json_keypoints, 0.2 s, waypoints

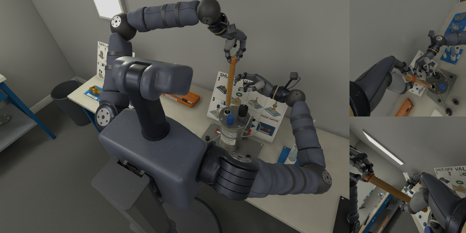R 509 -85 435, -55 84 0, 84 55 0, 50, tips 15 14 124, 24 79 126, 6 80 125, -10 40 66, -21 39 60. L 488 -53 570, 0 0 -100, -84 54 0, 17, tips 15 -29 124, 24 -60 126, 6 -62 125, -10 -42 56, -22 -42 51. Base. Camera -184 -274 1034, 51 43 -75, 53 -84 -12
{"right": {"points": [574.3, -185.0, 435.5, 479.3, -103.9, 434.9, 537.8, -65.5, 435.0], "thumb": [15.0, 14.4, 124.2], "index": [24.1, 79.2, 125.6], "middle": [6.3, 79.6, 125.1], "ring": [-9.9, 40.1, 66.2], "little": [-21.2, 38.7, 59.9]}, "left": {"points": [488.0, -53.0, 690.2, 472.2, -43.1, 570.2, 503.2, -63.0, 570.2], "thumb": [14.9, -29.3, 124.1], "index": [23.9, -60.3, 125.7], "middle": [6.0, -61.9, 125.1], "ring": [-10.4, -42.1, 56.4], "little": [-21.8, -41.8, 51.2]}, "base": [0.0, 0.0, 0.000]}

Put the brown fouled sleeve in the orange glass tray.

{"right": {"points": [573.6, -184.3, 435.0, 478.7, -102.9, 434.4, 537.0, -64.8, 434.4], "thumb": [14.8, 15.0, 124.1], "index": [24.0, 79.7, 125.6], "middle": [6.4, 79.9, 125.3], "ring": [-10.0, 40.1, 66.2], "little": [-20.9, 38.7, 59.9]}, "left": {"points": [488.5, -53.1, 736.4, 479.0, -46.9, 616.4, 497.5, -58.9, 616.3], "thumb": [16.3, -43.8, 120.0], "index": [22.2, -51.5, 122.9], "middle": [5.8, -55.5, 122.4], "ring": [-10.2, -42.0, 56.6], "little": [-21.0, -41.0, 51.8]}, "base": [-0.2, 0.0, 0.000]}
